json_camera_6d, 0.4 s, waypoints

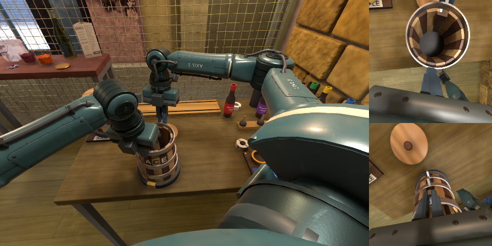R -78 -9 587, -3 84 54, 97 15 -18, 7. L -114 83 467, 5 60 80, 97 15 -18, 0. Base. Head -43 41. Camera 1425, 0 -75 -66
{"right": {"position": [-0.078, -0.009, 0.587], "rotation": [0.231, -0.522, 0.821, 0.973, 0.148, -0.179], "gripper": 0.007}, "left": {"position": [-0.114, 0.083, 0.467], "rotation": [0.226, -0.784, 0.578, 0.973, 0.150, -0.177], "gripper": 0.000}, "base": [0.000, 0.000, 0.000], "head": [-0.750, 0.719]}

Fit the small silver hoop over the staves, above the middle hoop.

{"right": {"position": [-0.079, 0.006, 0.601], "rotation": [0.232, -0.517, 0.824, 0.972, 0.151, -0.179], "gripper": 0.000}, "left": {"position": [-0.116, 0.098, 0.480], "rotation": [0.226, -0.780, 0.584, 0.973, 0.149, -0.177], "gripper": 0.000}, "base": [0.000, 0.000, 0.000], "head": [-0.748, 0.720]}
